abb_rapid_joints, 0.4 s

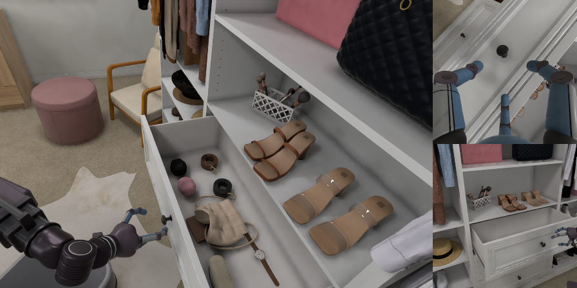R joints 96 22 22 56 -84 -82, 201 -526 198, 81 -18 -56, 53 -18 83, 85, tips 0 -51 147, 44 25 147, -43 25 146. Torso joints 580. Camera -138 -801 917, 73 22 -65, 37 -92 10
MoveAbsJ [95.7,22.0,22.0,55.9,-84.3,-82.5], vmax, fine, tool0;
g_MoveTo 85.1;
Set_thumb [0.0,-50.5,146.8];
Set_index [44.2,25.2,146.7];
Set_middle [-43.4,25.4,146.3];
Set_torso [580.0];

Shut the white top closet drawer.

MoveAbsJ [93.6,14.7,14.7,40.8,-78.7,-77.1], vmax, fine, tool0;
g_MoveTo 85.7;
Set_thumb [0.0,-50.3,146.5];
Set_index [44.7,25.8,146.6];
Set_middle [-43.4,25.5,146.2];
